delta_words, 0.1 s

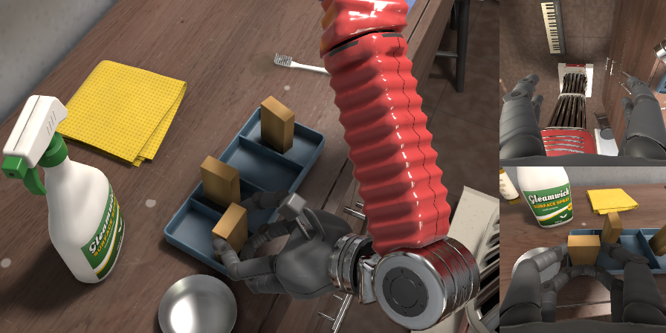R -21 615 310, -71 53 46, 53 -2 85, 38, tips 18 -25 146, 18 29 147, -18 5 140, -18 -4 139. L 378 384 156, 0 100 0, -89 0 46, 126, tips 18 74 147, 18 -74 147, -18 -74 147, -18 74 147. Camera 675, -2 83 56, 100 2 0

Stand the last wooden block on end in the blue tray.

R down 6 away 1 close 15t500537481i500447470m500475484r500525484 L right 0 tipaway 0
